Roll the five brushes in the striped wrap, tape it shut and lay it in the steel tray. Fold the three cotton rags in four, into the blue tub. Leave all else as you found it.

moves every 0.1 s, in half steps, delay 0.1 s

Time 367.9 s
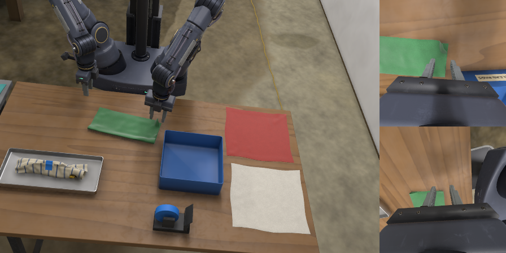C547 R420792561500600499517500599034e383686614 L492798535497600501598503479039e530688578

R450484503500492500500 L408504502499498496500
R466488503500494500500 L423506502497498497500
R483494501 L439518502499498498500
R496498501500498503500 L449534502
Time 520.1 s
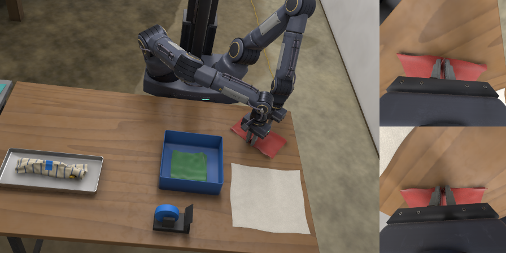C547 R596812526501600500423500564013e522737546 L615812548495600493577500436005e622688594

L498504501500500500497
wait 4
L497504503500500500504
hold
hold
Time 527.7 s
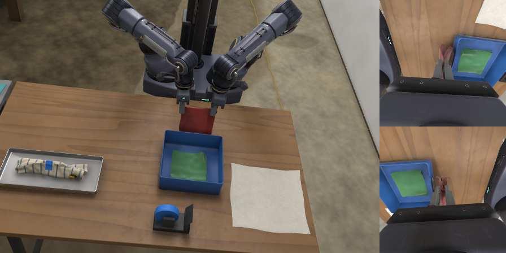C547 R520775527505600500503500600012e454700571 L549775526495600501497500400004e606689576

L501500502
hold
R500500503
hold
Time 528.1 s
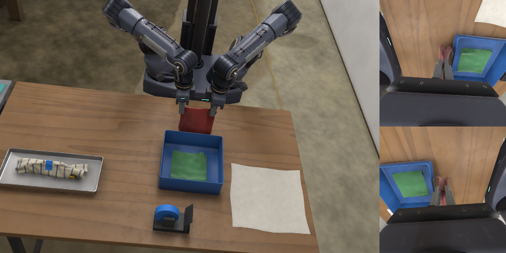C547 R520775527505600500503500600012e454699571 L549775526495600500497500400004e606689576

hold
hold
L501498502
hold
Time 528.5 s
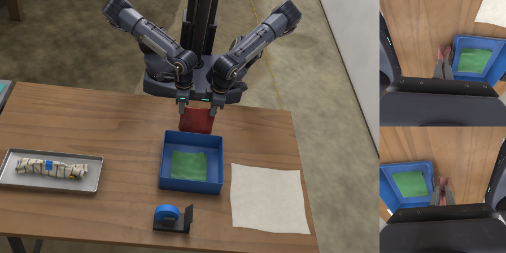C547 R520775527505600500503500600012e454699571 L550775526495600500497500400004e606689576

hold
hold
hold
hold
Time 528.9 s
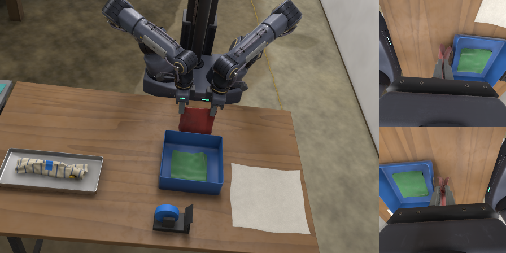C547 R520775527505600500503500600012e454699571 L550775526495600500497500400004e606689576

hold
hold
hold
hold
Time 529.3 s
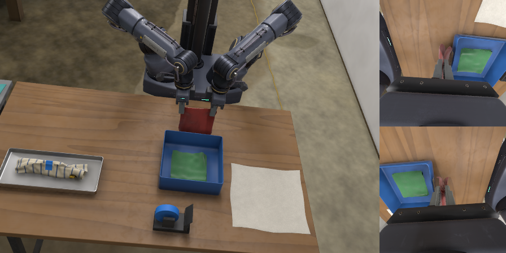C547 R520775527505600500503500600012e454700571 L550775526495600500497500400004e606689576

hold
hold
R498498491 L498500491
R496500480 L496500480
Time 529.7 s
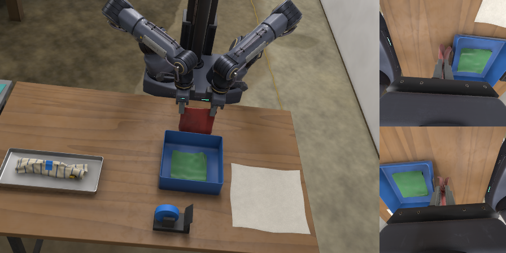C547 R520775526505600500503500600012e454700571 L549775525495600500497500400004e606689575

R493502464 L494502463
R491502452 L493502451
R492502447 L493502448
R494502447 L494502447
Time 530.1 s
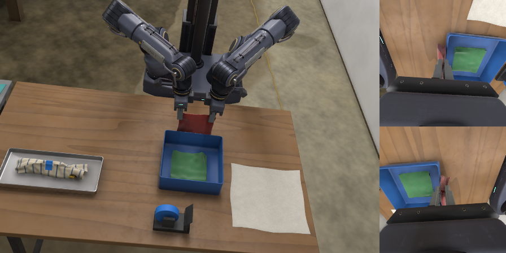C547 R518776516505600500503500600012e456703566 L548776515495600501497501400004e603693568

R497506447501500502500 L496506449
R497510450503500500500 L498510452502500499500
R498516452503500500500 L500516453504500499500
R498520454503500500500 L498520454
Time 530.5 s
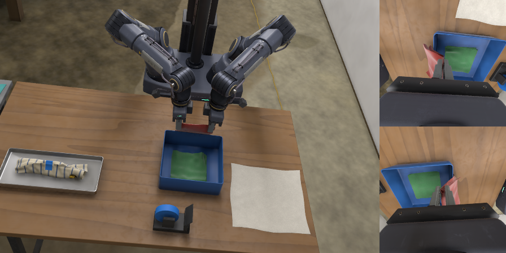C547 R517778505505600502503497600012e459709558 L547778504496600503497503400004e599699560

R501524457503500500500 L499524456503500500500
R499524462503500500500 L499524462503500500500
R498524467503500500500 L500524469503500500500
R499522474503500500500 L499522474503500500500
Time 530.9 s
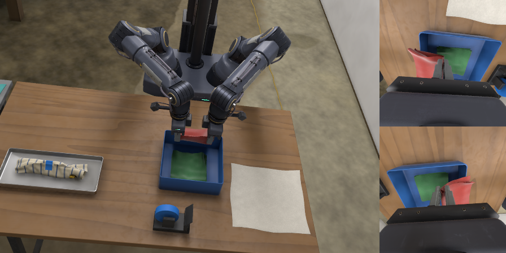C547 R517783496505600505503494600012e463715552 L547784495495600505497505400004e596706553

R500524479503500500500 L500524479503500500500
R499526480503500500500e507532478 L500526479503500500500
R499524483 L500524482503500500500
R499524483502500499500 L500524484
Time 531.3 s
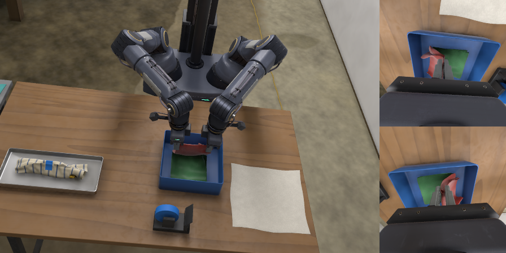C547 R517789491505600508503492600012e465721548 L547789490495600508497508400004e594711548

R500524484502500499500 L500524484
R500526484 L500524482502500499500
R500524484501500502500 L500524484
R500522484 L500524484501500502500
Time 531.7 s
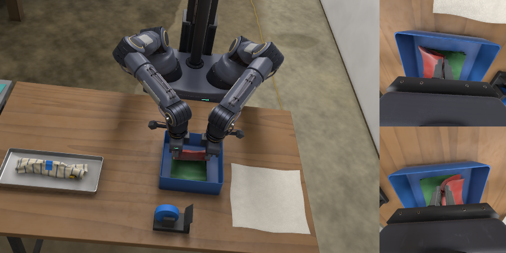C547 R517795487505599509503491600012e468726545 L547795486496599509497509400004e591716544

R501522486 L501522486
R500520487500500500500 L500520487
R498520486 L500518487
R498518486 L500518487502502499500
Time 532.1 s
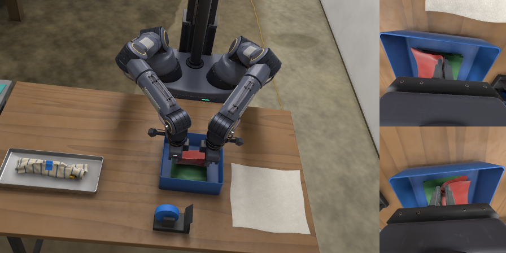C547 R517800484505599510503490599012e470730542 L547800483495599510497510401004e590721541

R500516487 L500516487
R500514487500500500500 L498516488500500500500
R501510492 L501510492
R500506494 L500508494
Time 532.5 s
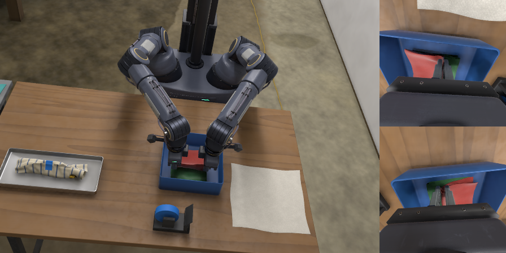C547 R517803481505599511503489599012e472733540 L546803480495599510496510401004e588725539

hold
hold
R500500503
hold
hold
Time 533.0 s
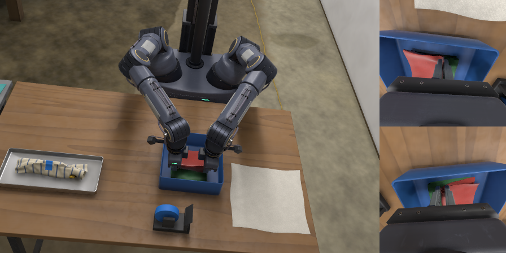C547 R517804480505599510503490599012e472734540 L546804479495599510496510401004e588725539

R500498500500500500506 L500498500500500500515
R499498498500500500514 L502498499500500500512
R500498497500500500504 L500498497
R500498497500500500512 L500498497500500500518
